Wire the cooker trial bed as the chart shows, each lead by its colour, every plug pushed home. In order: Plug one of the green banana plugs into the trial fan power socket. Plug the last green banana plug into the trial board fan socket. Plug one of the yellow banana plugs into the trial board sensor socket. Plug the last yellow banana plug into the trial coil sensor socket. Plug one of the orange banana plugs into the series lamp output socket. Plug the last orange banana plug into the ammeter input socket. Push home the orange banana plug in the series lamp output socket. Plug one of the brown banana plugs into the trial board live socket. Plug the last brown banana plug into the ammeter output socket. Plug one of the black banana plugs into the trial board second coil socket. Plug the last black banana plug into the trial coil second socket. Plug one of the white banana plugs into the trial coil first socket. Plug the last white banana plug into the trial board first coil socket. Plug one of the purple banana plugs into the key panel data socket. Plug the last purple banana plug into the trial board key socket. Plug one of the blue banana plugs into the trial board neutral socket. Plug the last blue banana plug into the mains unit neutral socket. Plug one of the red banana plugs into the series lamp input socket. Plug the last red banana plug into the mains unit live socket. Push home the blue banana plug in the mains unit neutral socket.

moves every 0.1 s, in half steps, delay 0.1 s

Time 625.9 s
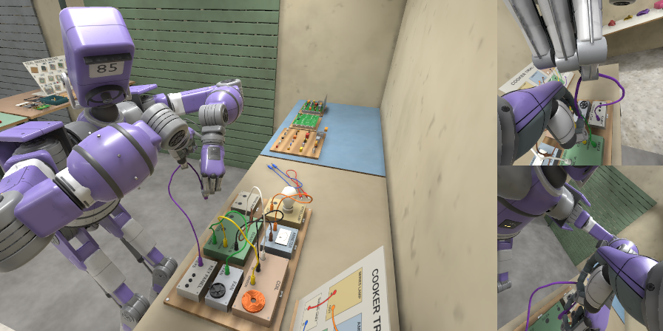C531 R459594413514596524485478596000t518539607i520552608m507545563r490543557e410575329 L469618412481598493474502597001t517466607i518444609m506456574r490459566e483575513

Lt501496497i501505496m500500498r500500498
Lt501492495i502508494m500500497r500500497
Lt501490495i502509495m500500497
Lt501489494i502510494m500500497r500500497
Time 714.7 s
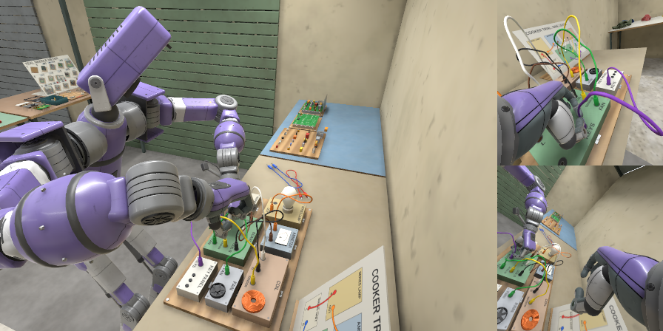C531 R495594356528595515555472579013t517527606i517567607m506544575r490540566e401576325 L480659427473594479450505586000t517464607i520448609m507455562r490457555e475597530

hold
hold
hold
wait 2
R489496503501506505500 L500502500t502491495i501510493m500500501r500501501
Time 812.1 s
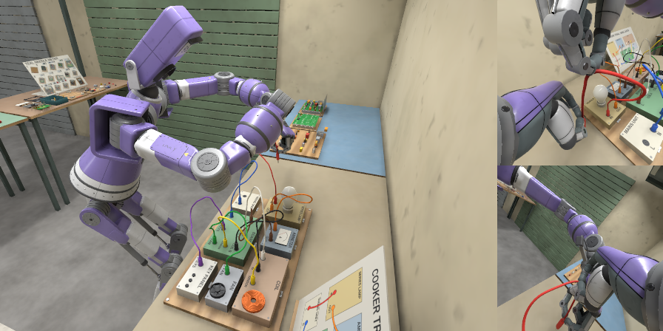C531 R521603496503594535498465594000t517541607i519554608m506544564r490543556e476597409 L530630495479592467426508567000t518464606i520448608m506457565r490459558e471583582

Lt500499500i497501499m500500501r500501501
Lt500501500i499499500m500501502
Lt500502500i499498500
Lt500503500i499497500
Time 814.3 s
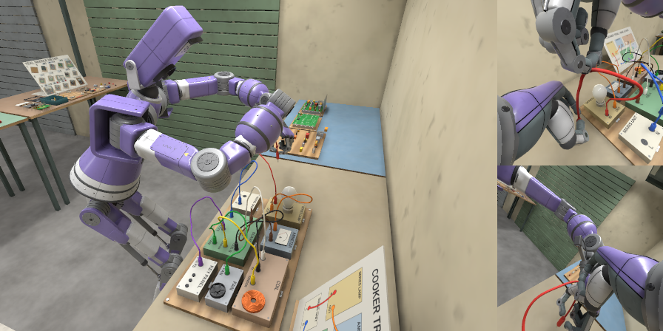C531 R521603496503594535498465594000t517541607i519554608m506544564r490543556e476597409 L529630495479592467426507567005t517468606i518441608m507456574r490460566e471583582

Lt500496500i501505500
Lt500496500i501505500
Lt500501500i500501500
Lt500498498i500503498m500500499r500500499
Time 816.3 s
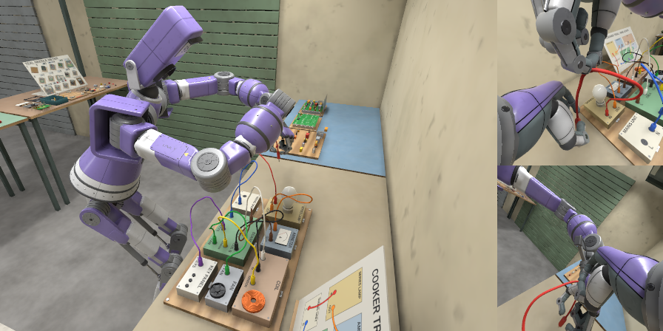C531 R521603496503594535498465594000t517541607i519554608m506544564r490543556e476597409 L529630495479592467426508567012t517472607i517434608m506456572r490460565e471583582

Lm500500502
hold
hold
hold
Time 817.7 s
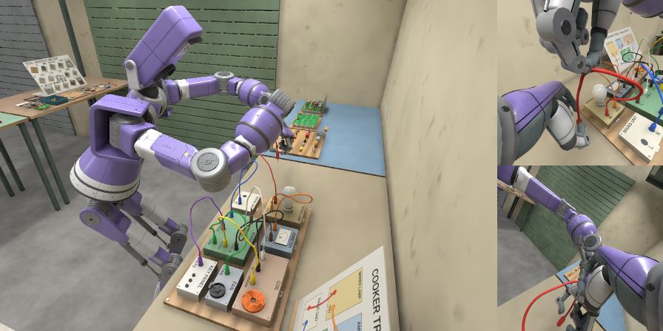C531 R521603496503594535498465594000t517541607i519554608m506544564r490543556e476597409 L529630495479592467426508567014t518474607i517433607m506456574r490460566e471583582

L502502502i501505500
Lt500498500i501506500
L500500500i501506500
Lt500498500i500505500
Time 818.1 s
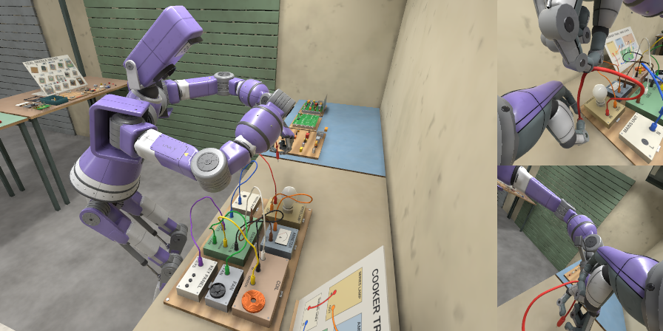C531 R521603496503594535498465594000t517541607i519554608m506544564r490543556e476597409 L529630495479592467426507567005t518468607i518441608m506456574r490460566e471583582

Lt500497500i500506500
Lt500496500i501506500
Lt500496500i501506499
Lt501498498i501503497
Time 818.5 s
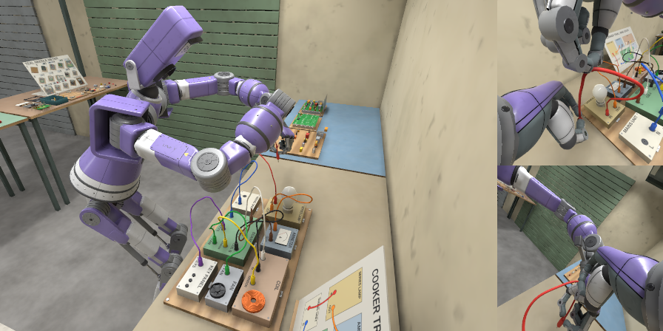C531 R521603496503594535498465594000t517541607i519554608m506544564r490543556e476597409 L529630495479592467426508567001t517467608i519445610m506456574r490460566e471583582

Lt501494496i501506495m500500497r500500498
Lt501490493i502509493r500500497
Lm500500497
Lt501489494i502511494m500500497r500500497
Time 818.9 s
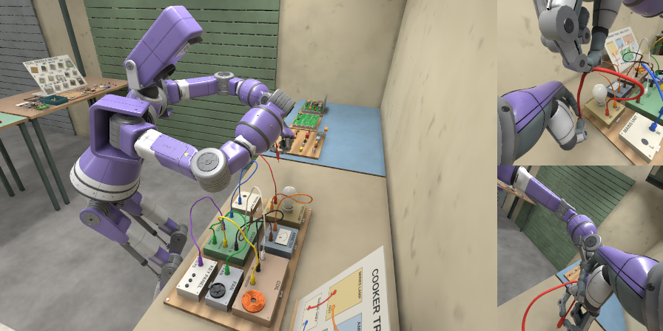C531 R521603496503594535498465594000t517541607i519554608m506544564r490543556e476597409 L529630495479592467426508567001t518467607i520445609m506456572r490460564e471583582

Lm500500497r500500497
Lm500500497
Lm500500497r500500497
hold
Lm500500497r500499497
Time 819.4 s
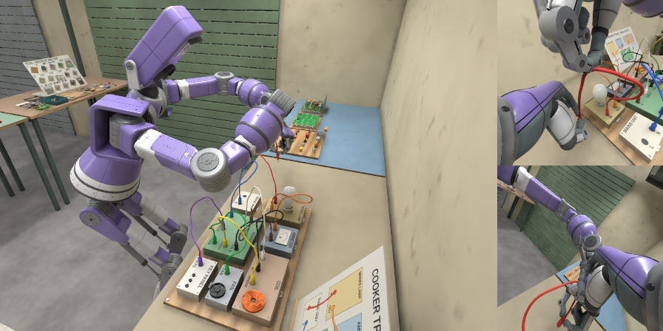C531 R521603496503594535498465594000t517541607i519554608m506544564r490543556e476597409 L529630495479592467426508567001t518466607i519445609m506456567r490460559e471583582

hold
Lt501492496i502508495
Lt500498499i500503499m500500501r500501501
Lt500501500i500499500m500500502
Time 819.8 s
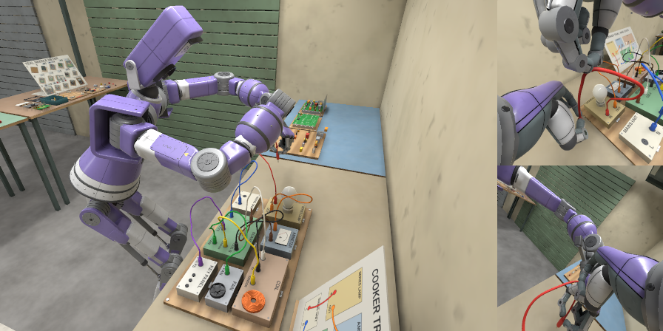C531 R521603496503594535498465594000t517541607i519554608m506544564r490543556e476597409 L529630495479592467426508567001t518466607i519445609m506456565r490459557e471583582

Lt500502500i499498500
Lt500503500i500497500
Lt500505500i499492499m500500502r500500503
Lt500508500i499489499m500500505r500500505
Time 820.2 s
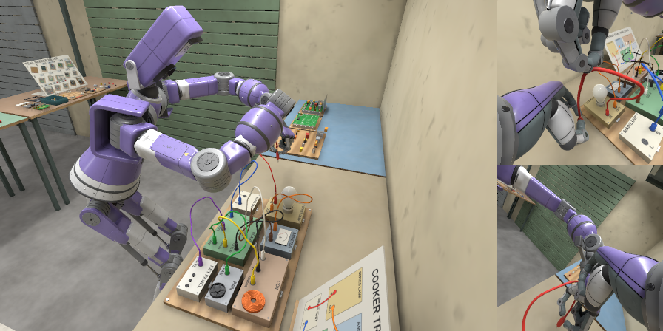C531 R521603496503594535498465594000t517541607i519554608m506544564r490543556e476597409 L529630495479592467426508567006t518470607i518441609m506456567r490460559e471583582

Lt500505500i499492499m500500506r500500505
Lt499501499m500500505r500500504
Lr500500503
hold
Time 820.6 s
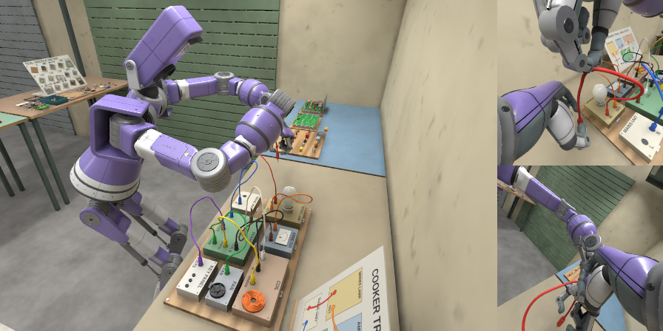C531 R521603496503594535498465594000t517541607i519554608m506544564r490543556e476597409 L529630495479592467426508567015t517474607i517433608m506456573r490460564e471583582

Lm500500501
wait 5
L500498498t501495500i501506499
L500496498
Li500505500
Li500505500
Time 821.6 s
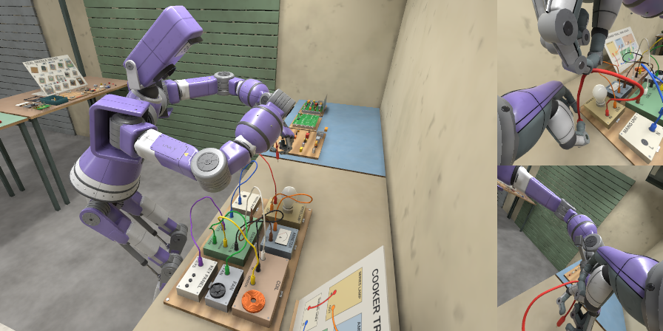C531 R521603496503594535498465594000t517541607i519554608m506544564r490543556e476597409 L529630495479592467426508567007t518469606i518438607m506457574r490460566e471583582

L498500500t500499500i500505500
Lt500498500i501505500
L500500500t500497500i501505500
Lt500496500i501505500
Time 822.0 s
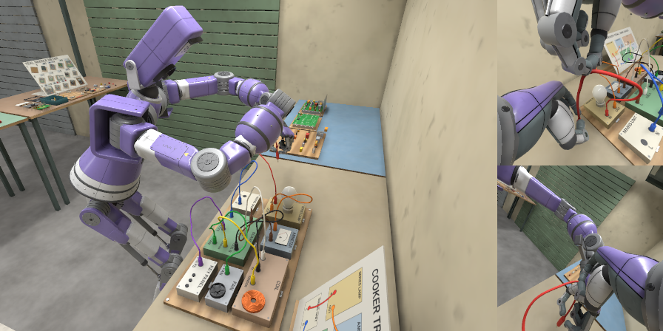C531 R521603496503594535498465594000t517541607i519554608m506544564r490543556e476597409 L529630495479592467426508567003t518468606i518443608m506457574r490460566e471583582

Lt500496500i500505500
Lt500497500
Lt500500499i500502499
Lt500496497i501505496m500500498r500500499
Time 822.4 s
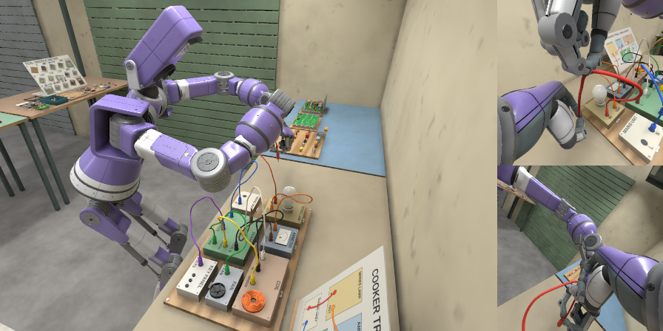C531 R521603496503594535498465594000t517541607i519554608m506544564r490543556e476597409 L529629495479592467426508567000t518464607i519447609m506457574r490460566e471583582

Lt501492496i502509495m500500497r500500497
Lt501491495i502509494m500500497
Lt501491496m500500497r500500497
Lt501491496i501509495m500500497r500500497
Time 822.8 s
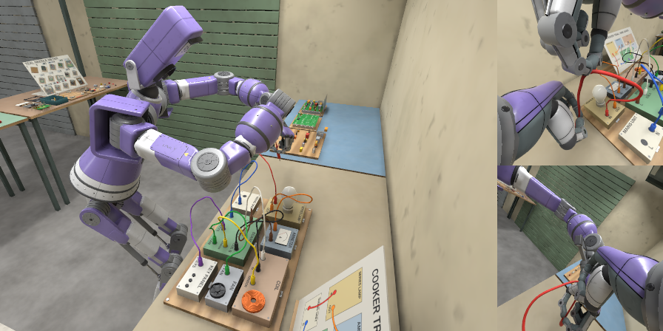C531 R521603496503594535498465594000t517541607i519554608m506544564r490543556e476597409 L529630495479592467426508567000t518464606i520448608m506456571r490460563e471583582

Lt501494498i501506497m500500497
Lt500496499i501504498m500500497r500500497
Lm500500497r500499497
Li500505497m500500497
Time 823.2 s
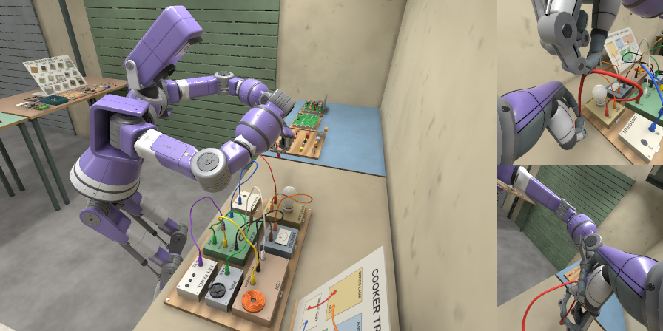C531 R521603496503594535498465594000t517541607i519554608m506544564r490543556e476597409 L529630495479592467426508567000t518464606i520448608m506456568r490460560e471583582

Rt501505497 Lt500495498m500500497r500499498
Rt501500498i500500499m500500502r500499503
Rt500492500i499508499m500499507r500497506
Rt500486500i498513500m500499506r500499507 Lm500499499r500498499
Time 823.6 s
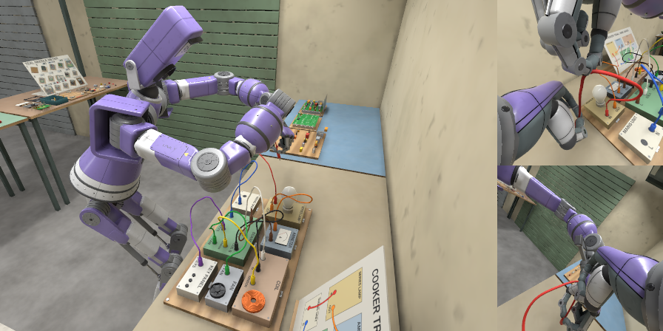C531 R521603496503594535498465594000t517541607i519554608m506544565r490542558e476597409 L529629495479592467426508567000t518464606i519448608m507456564r490459557e471583582

Rr500499506
Rt500492500m500500502r500499504
Rm500500505
hold
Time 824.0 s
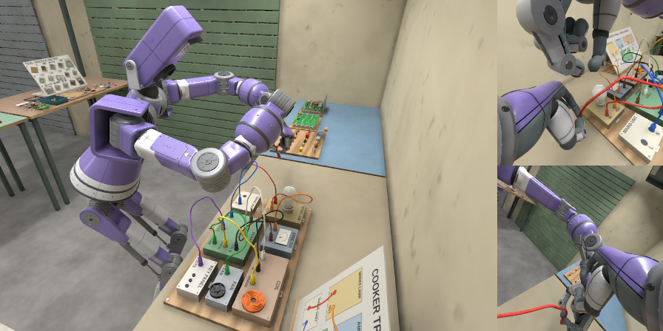C531 R521603496503594535498465594012t517528607i517566608m506543570r490541565e476597409 L529630495479592467426508567000t518464606i519448608m507455563r490457556e471583582

R500496498
R500478492
R498462482 L497496497i501506497
R487464466502508502500 L483486485498500502500t500494497
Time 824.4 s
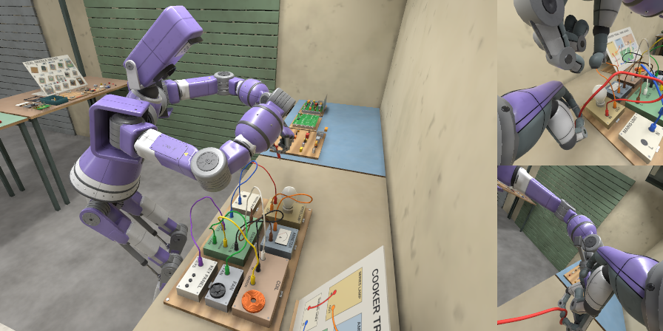C531 R521599494503594535498465594013t517527607i517567608m506543575r490540566e476595409 L529629495479592467426507567000t518464606i519448608m507455563r490457556e471583582

R475478448504518501500e460494437 L465474473497500505500i501506496e497474503
R463502432506524499500e437504415 L449464462493500508500e497468505
R456522421506526499500 L439460454492500510500t501493497
R454536420506526501500 L427462448491500514500
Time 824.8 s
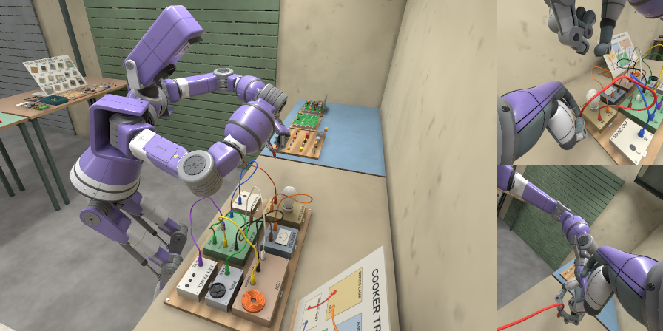C531 R516596485507593537508463592013t517527607i517567608m506543575r490540566e468594397 L522624490477591465426507567000t518464606i519448608m507455563r490457556e470578582

R457542423506524501500 L423466445489500517500t501492497i502507496
R458546427506522499500 L421478447488500519500t501492496i502508495e501484494
R458550429506522499500 L426492452486502519500t501491495i502509494e501494496
R459550435506520501500e388468446 L446510467488502519500t500490495i499509494
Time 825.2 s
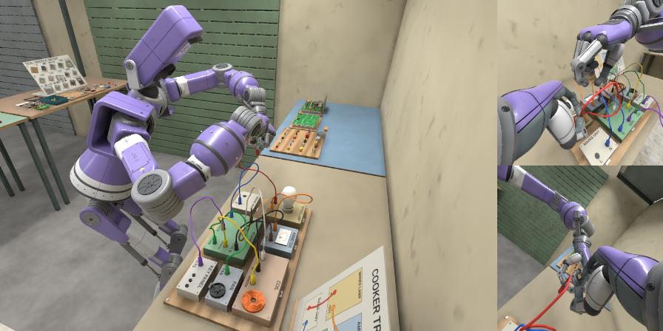C531 R505606466516591539527458587013t517527607i517567608m506543575r490540566e440596376 L503617477465583457425503566000t518463606i522448608m507455563r490457556e470574582

R462552439504518501500 L465526479489500517500t500491496i500509495
R468546446504518499500 L483540489t500494498i501506497m500499499
R472542455504516499500 L495554497t500495498i500505497
R478532464502512500500 L500554500
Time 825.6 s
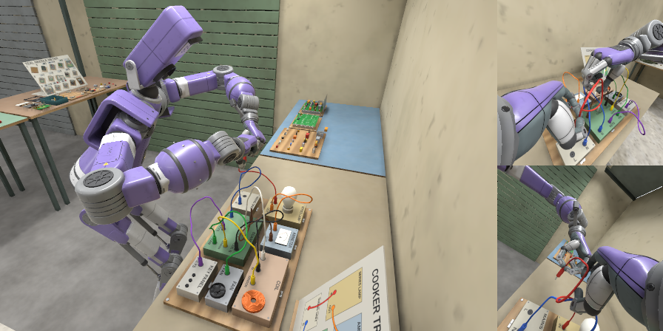C531 R498615455521589540537455581013t517527607i517567608m506543575r490540566e423588370 L496622473458577452425500566000t518464606i520448608m507455563r490457556e471577581

R484524475502508500500 L500554500m500500501
R493512487 L502556500
R499504496500502502500 L502556502
L500554502i501506496e503528493
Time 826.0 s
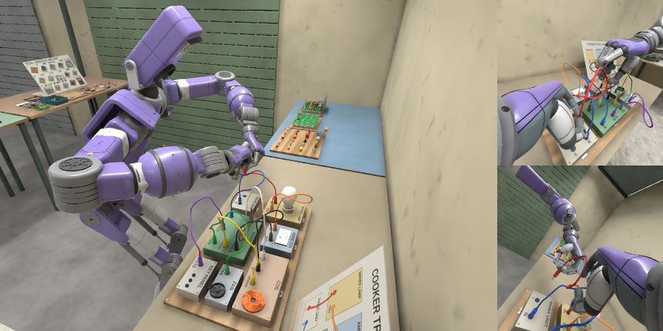C531 R495621449525588540542453577013t517527607i517567608m506543575r490540566e415581369 L496634472457577452425500566000t517464606i519448608m507455563r490457556e472584580

R500500500 L500554500e503524493
L500552500t501494497m500500499e503526493
L500552500e502530491
L500544500i502507496e501526494
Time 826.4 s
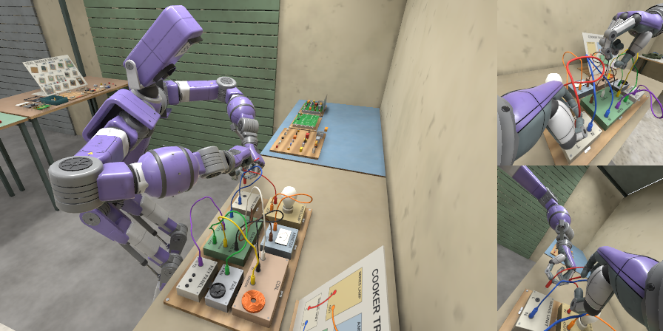C531 R495621449524588540543453577013t517527607i517567608m506543575r490540566e415581369 L496646473457577452425500566000t517464606i519448608m507455563r490457556e472590579

L500538500e501522494
L500520500i501507496e500512498
Le500502500
Lt500495498i499505497
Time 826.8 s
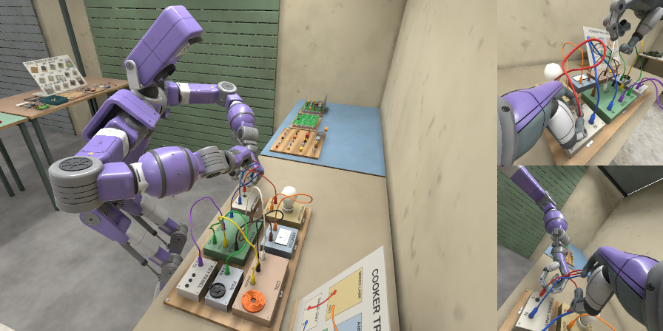C531 R495621449524588540543453577013t517527607i517567608m506543575r490540566e415581369 L496653472457577452425500566000t518464606i520448608m507455562r490457556e472595578

Lm500500501
hold
hold
hold
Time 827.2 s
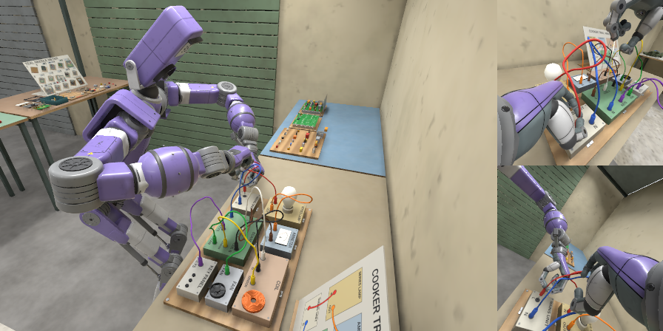C531 R495621449524588540543453577013t517527607i517567608m506543575r490540566e415581369 L496653472458577452425500566000t518464606i520448608m507455563r490457556e472595578

hold
L500502500495500497500
L500504500491500496500
L498506500491500498500
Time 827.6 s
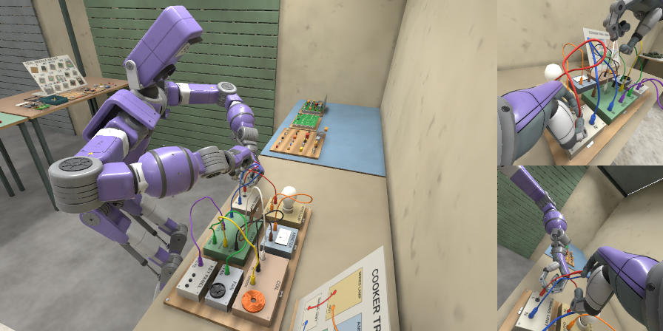C531 R495621449524588540543453577013t517527607i517567608m506543575r490540566e415581369 L496654472459576450425503566000t518464606i520448608m507455563r490457556e472595579

L500508500
L500508500
L500506498
L500506500
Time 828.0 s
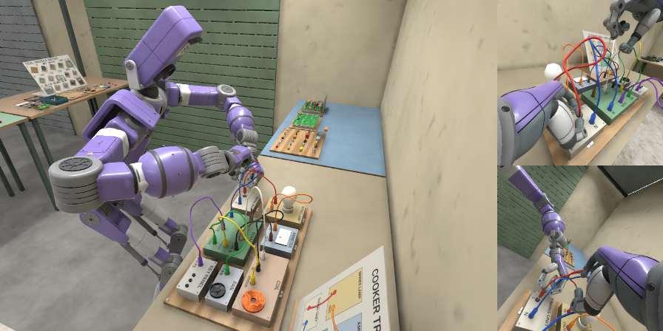C531 R495621449524588540543453577013t517527607i517567608m506543575r490540566e415581369 L496655472459575448425505566000t518464606i520448608m507455563r490457556e471599580

L500506500
L500504500
hold
hold
hold
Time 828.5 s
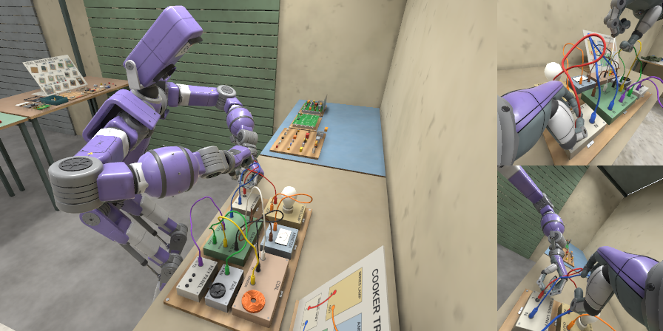C531 R495621449524588540543453577013t517527607i517567608m506543575r490540566e415581369 L496656472459575448425505566000t518464606i520448608m507455563r490457556e471600579

L500508500
L500516500t501493497i501507496
R500500500 L498522500t501492496i501508495
L496522501t501491496
L496524501t500490496i500509495
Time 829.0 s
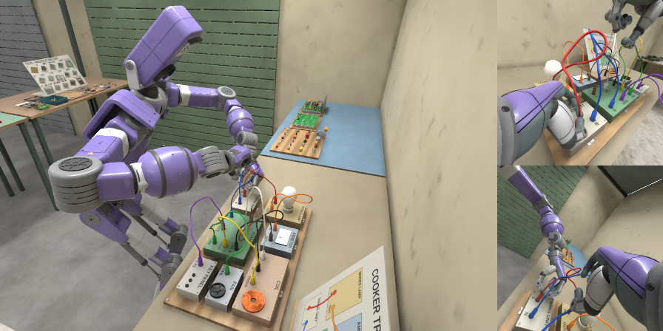C531 R495621449524588540543453577013t517527607i517567608m506543575r490540566e415581369 L496658472459575448425505566000t518464606i521449608m507455563r490457556e471602579

L494530501t501490496i501510495m500500499
L494534501
L493534504i502510495e499510496
L493534506t500490497
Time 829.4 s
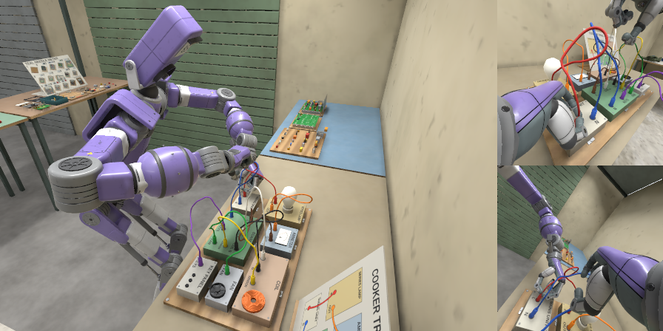C531 R495621449524588540543453577013t517527607i517567608m506543575r490540566e415581369 L496660472460575447425506566000t519463604i519449606m507455563r490457556e470603579

hold
hold
L495530505
L497520505
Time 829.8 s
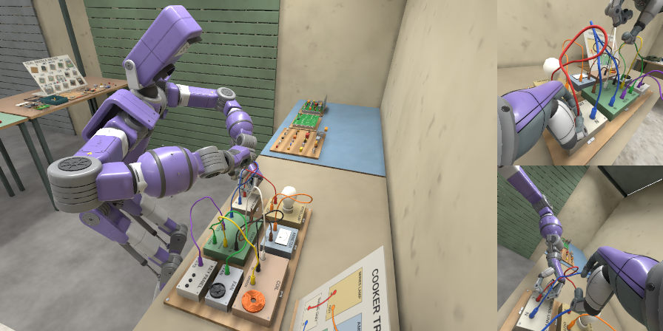C531 R494621449524588540543453577013t517527607i517567608m506543575r490540566e415581369 L496660472460575447425506566000t519463603i520448605m507455562r490457556e471602579

L499508504
L501500504
L502494502
L502494502
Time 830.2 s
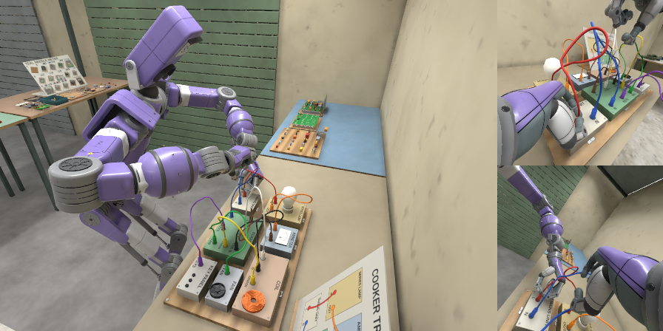C531 R495621449524588540543453577013t517527607i517567608m506543575r490540566e415581369 L496659472459575448425505566000t518463605i519448608m507455562r490457556e471601579

L500496500t501492496i502509495
Lt500494497i501507496r500500499
hold
Lt501492496i502509495
Lt501491495i502510494
L500496500t501490495i502511493
hold
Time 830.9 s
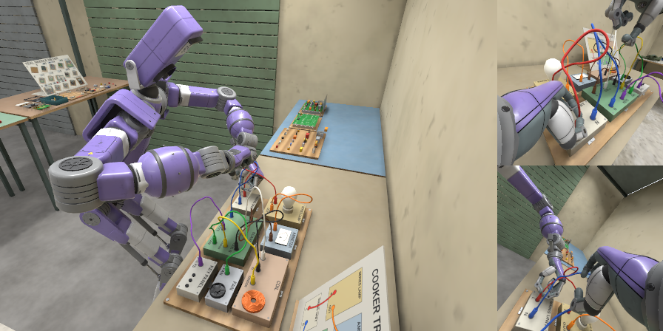C531 R495621449524588540543453577013t517527607i517567608m506543575r490540566e415581369 L496659472459575448425505566000t518463606i519448608m507455562r490457555e471601579

hold
R496502501499506506500t500501500i500499500 L500502500r500500501
R494502501501512512500t500503499i500497499m500500499 L500504500t500494496i500505495m500501503r500501503
R494504501499516516500t500502500i500498500m499500500 Lt500503500i499494498m500501506r500503506
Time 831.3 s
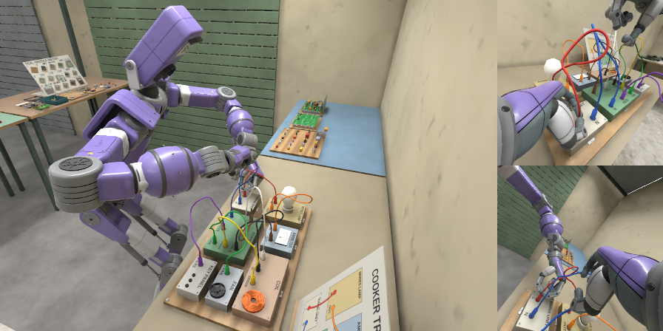C531 R494621449523589539547455576013t517527607i517567608m506543575r490540566e414580369 L496659472459575448425505566000t518463606i520448608m507455562r490457556e471602579

R496506499498518519500t500503499i500497499m500500499 L500500502t499509500i498486499m500501509r500501506
R494508501499522523500t500501500i500500501m500500501 L511488512t499511501i498485500m500501506r500502507
R494508501500524527500t500499500i500501500 L521474522m500500506r500501505
R495508503500524527500t500499500i500501500 L524466527t500503500i499496500r500501504
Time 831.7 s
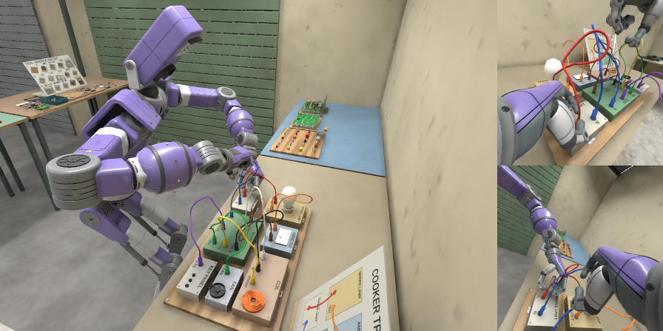C531 R493622449516592536561462569009t517530606i518564608m506543574r490540566e414579369 L497658473459575448425505566009t517471606i518436607m507456571r490459562e470601580

R493510508502524526500 L524460526
R494514510500526527500 L526448527502502498500i500501500
R492514512500526527500m500500499 L527438531503502495500e494468520
R491516516500524527500 L523444530505504485500e494462520
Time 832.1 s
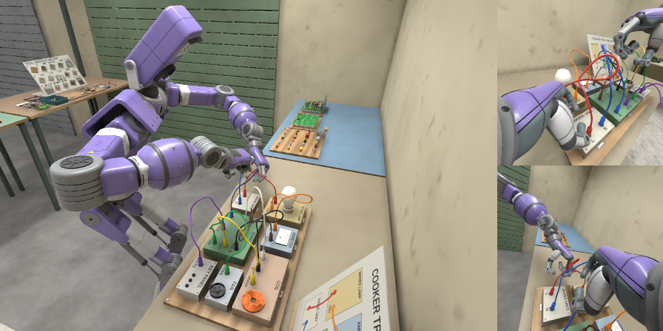C531 R491625451502594534581478554010t517529606i518565608m506543575r490540566e417582369 L503647480460576449426505567014t517473606i517433607m507456574r490460566e468597585

R491518523500524527500 L518456529509508474500e494462518
R490522529499524525500 L516468525510510469500e493466516
R488532531499524525500 L516470527511510465500e490470519
R496556521499516516500 L516470527511510465500e488474519
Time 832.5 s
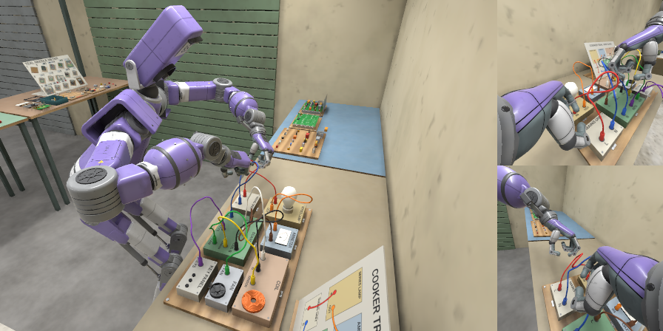C531 R489630456490593535592495538010t517529606i518565608m506543574r490540566e425592371 L508638486473585456432515571014t517473606i517433607m507456574r490460566e467590589

R510574506 L516472527511508465500e486476519
R516578501500502500500 L517474529511508465500e486478519
R519570502 L515478530510510469500e484482520
R519562502 L514480526508508472500
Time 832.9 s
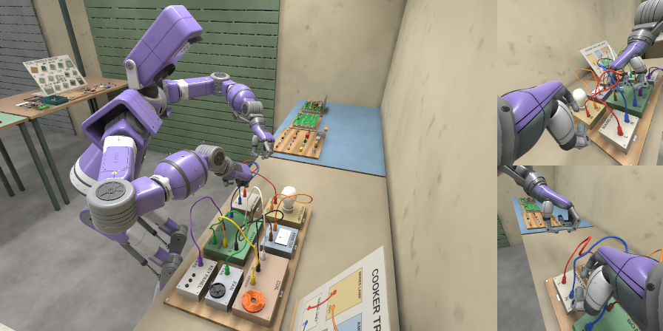C531 R491645458488593535594500534010t517529606i518565608m506543574r490540566e428600373 L512633493494593464442526577014t517473606i517433607m507456574r490460566e463585593

R515554501 L513482522509506476500
R511548502 L510488518508506482500
R511538502500500500500 L507488515505504485500
R506522501 L504494507502502491500
